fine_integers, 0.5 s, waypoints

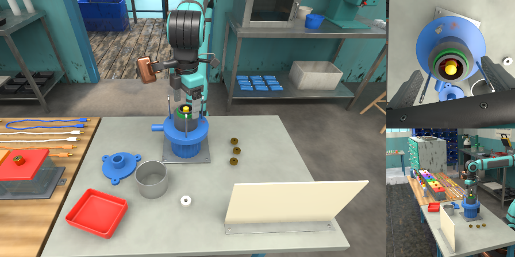R 388 -52 197, 0 0 -100, 86 51 0, 96. Camera 927 -59 582, -75 4 -66, 4 100 2
38805,-5220,19721,15529,27278,-34,9561

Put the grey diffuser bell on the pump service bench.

38802,-5218,15921,15689,27228,-80,9561
